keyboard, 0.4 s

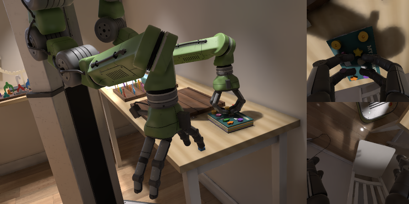R -10 334 503, 0 100 0, 59 0 81, 126, tips 19 -94 133, 18 94 134, -18 95 134, -18 -94 134. L 220 434 970, 0 99 -11, 100 0 -2, 15, tips 19 15 131, 18 -16 131, -18 -11 130, -18 11 131. Base. Camera 454, -5 34 94, 99 16 0

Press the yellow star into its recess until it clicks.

L> r2 w3 k1 x1 thumb 0 -1 0 index 0 2 0
